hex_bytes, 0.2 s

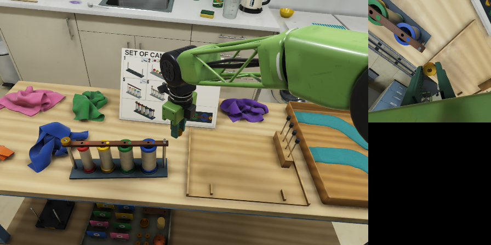R 23 566 552, 1 100 0, 55 0 84, 27. Base. Camera 760, 5 68 73, 100 -8 0

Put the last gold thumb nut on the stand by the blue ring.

94F76D84D80E8196CAD93800800800
